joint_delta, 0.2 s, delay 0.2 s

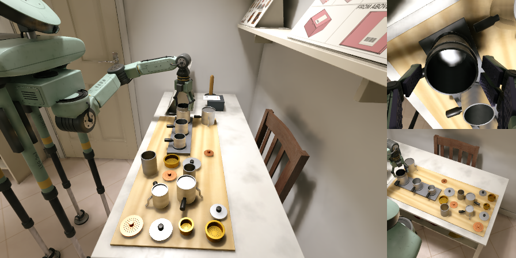R joints -93 103 76 91 -103 -103 107, 592 376 126, 0 0 -100, 95 -32 0, 85. Torso joints 557. Base. Camera 809 -613 584, -13 85 -52, 99 17 3

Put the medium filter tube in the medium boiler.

R497540453562436478417503 B500500500
